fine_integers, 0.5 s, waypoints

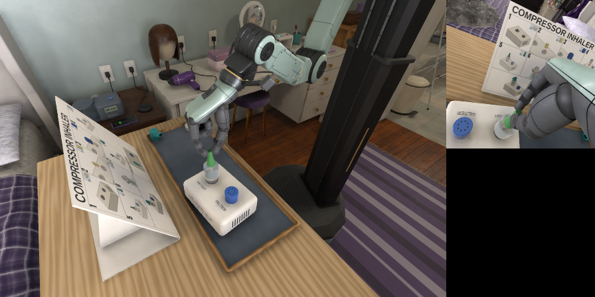R 610 377 191, -2 17 -98, 100 9 0, 0, tips 20 44 148, 22 71 150, 8 54 76, -13 51 67. Camera 659 808 574, -14 -74 -66, -98 19 0
60997,37683,19063,-20287,-22199,-1781,0,1990,4412,14775,2175,7100,14953,834,5388,7592,-1337,5135,6705

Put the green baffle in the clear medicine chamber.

61001,37697,17666,-20290,-22198,-1775,0,2242,6001,14196,2424,5482,14389,831,5321,7563,-1332,5059,6756
